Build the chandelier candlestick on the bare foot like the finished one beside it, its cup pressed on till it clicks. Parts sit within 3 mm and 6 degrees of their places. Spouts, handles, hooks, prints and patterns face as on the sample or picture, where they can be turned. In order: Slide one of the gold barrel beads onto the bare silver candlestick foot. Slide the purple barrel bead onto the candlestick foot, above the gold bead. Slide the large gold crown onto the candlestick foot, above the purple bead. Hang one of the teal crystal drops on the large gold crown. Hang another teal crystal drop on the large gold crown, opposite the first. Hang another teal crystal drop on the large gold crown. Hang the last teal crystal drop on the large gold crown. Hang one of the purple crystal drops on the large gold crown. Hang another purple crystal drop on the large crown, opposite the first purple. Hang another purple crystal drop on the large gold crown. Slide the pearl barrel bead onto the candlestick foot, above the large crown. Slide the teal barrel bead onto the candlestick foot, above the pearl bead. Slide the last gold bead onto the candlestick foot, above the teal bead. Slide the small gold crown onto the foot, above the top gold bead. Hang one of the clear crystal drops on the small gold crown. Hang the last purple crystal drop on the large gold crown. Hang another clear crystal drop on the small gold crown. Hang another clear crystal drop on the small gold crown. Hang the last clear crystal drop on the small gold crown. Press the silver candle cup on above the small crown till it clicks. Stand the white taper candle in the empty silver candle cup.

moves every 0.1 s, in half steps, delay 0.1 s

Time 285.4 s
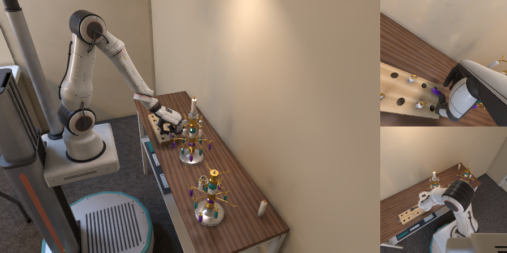C537 R481724525501600492599500511013t525543655i525591656m509562606r486557594l470556584e410570484

R499526496
R500522498
R500516498
R500510498
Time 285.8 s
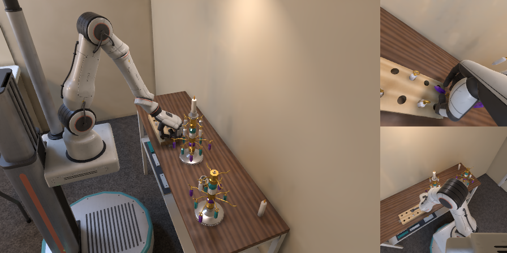C537 R481729524501600492599500511013t525543655i525591656m509562606r486557594l470556584e414572488

hold
R498502498500502500500i499501501
Rt499499500i499501502
R500502498500500500500
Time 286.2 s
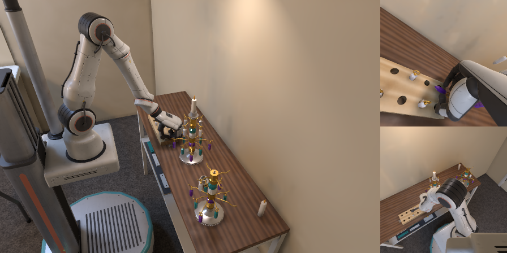C537 R481730524502600492599499510012t525543654i525590655m509562606r486557594l470556584e415573489

hold
Ri499502502
hold
Rt500503500i500499502
Rt500505500i500496501
Rt500505500
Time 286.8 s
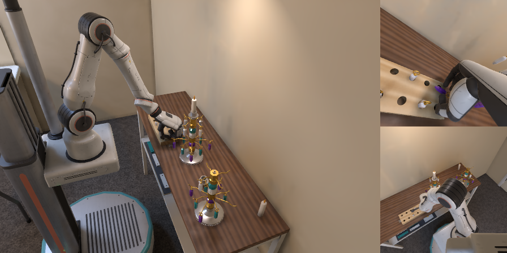C537 R482730525502600492599499510012t524542654i525590656m509562606r486557594l470556584e415573489

Rt500504500i500495500
R495504497i500496500
Rt500502500i500496501
Rt500503500i500496501
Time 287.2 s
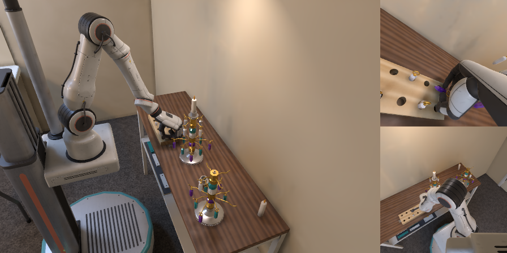C537 R482730525502600492599499510005t524548655i525585656m509561605r486557594l470556584e415573489

Rt500503500i500496501
Rt500504500i500496501
Rt500500499i500499500m500500499r500500499
Rt501502498i501498499m500500496r500500496l500500497
Rm500499495l501500496
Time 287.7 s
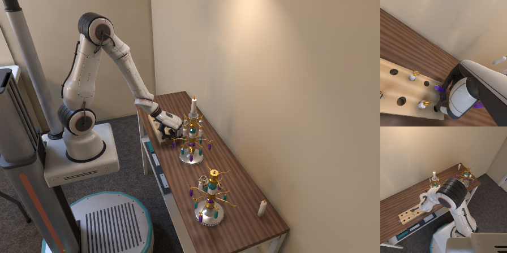C537 R482729525502600492599499510001t524549655i526582656m509561605r486557593l470556584e415573489

Rt501504499i501497499m500500495r500500496
Rm500500495r500500496l501501496
Rm500500495r500501496
Rm500500496r500501496l501501497
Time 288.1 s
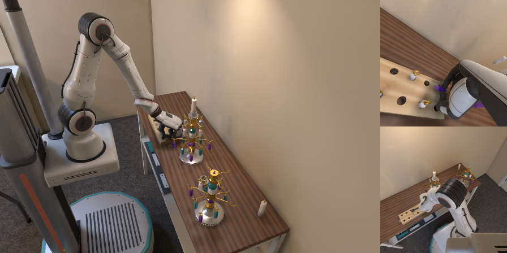C537 R482730524502600492599499510000t525550654i526582656m509561598r486557588l470556579e415573489

Rm500500496r500501496l500501497
hold
Rm500501497r500501497l500501497
hold
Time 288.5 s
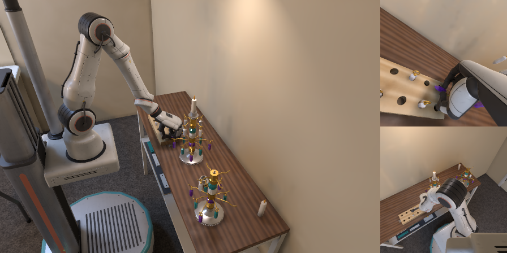C537 R482730524502600492599499510000t525550654i526582656m509562593r486558583l469558575e415573489

Rm500502498r499502498
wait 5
R498500498
R498496498
R498488498
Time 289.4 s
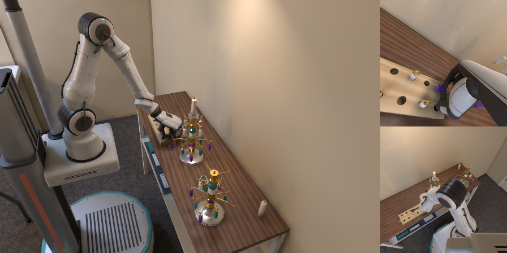C537 R482730524502600492599499510001t525550654i526582656m509564591r485559582l469558574e415573489

R500480498
R500470498i500497499
R498466500t500502499
R495464507496496499500
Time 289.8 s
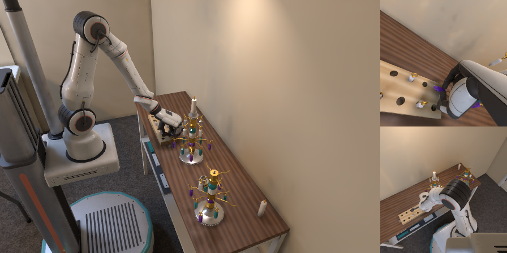C537 R481725524502600492599499510000t525551654i526581656m509564591r485559582l469558574e412571486

R491464514489492498500t500503499i500497499
R485464526481488496500
R479468537474484493500
R471474549468480492500
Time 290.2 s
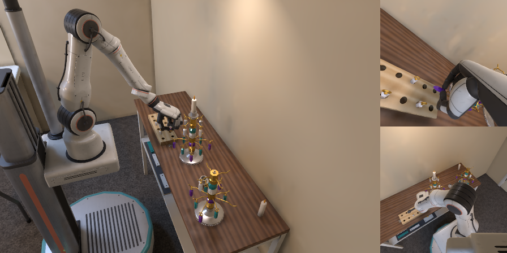C537 R479717528506598482598497517000t525552654i526581656m509564591r485559582l469558574e406569484

R469478555463478489500
R468484562458476486500
R465488567456474483500
R463494569455472479500
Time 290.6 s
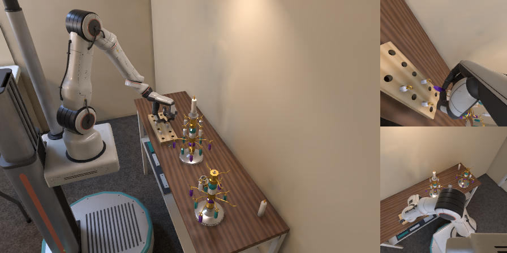C537 R473712540520588457594496535000t525552654i526581656m509564591r485559582l469558574e404571493

R461500569456472474500
R463508569457472472500
R461512567457472470500
R458516564458472466500
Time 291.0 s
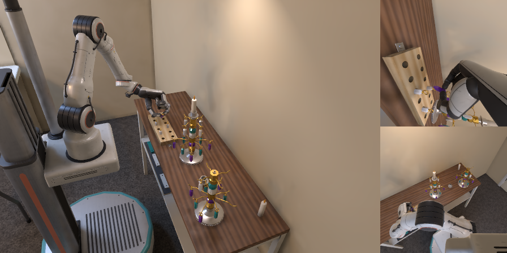C537 R466711554546564438583493555000t525552654i526581656m509564591r485559582l469558574e400581513

R457520558462472465500
R456524552466472464500
R459522547468474466500
R461522541473476467500
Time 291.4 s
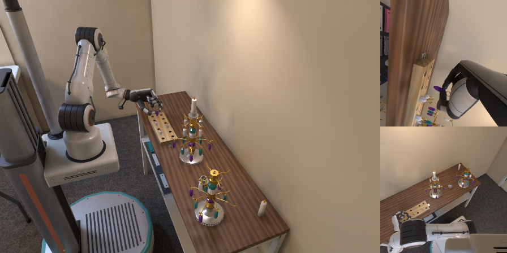C537 R457713566571531436569491572000t525552654i526581656m509564591r485559582l469558574e391597532

R466520534477478470500
R471518526483482475500i501496498
R478514521488486480500
R488508511491492488500
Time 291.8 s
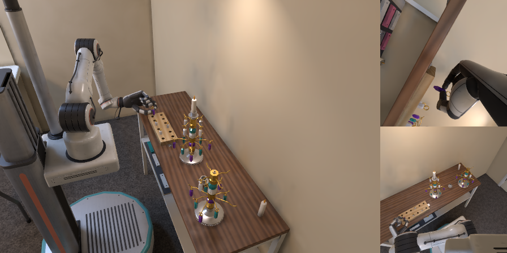C537 R450716574583506444556490582000t525552654i526581656m509564591r485559582l469558574e382613542

R495504505494496493500
hold
hold
hold
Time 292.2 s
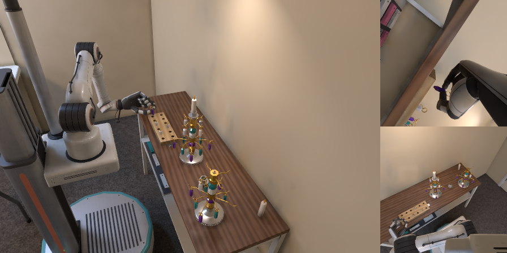C537 R449716576584500446553490584000t525552654i526581656m509564591r485559582l469558574e381618545

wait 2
R500500498503500504500
R500504498504498509500
R500506500503498516500
R500506500504500518500
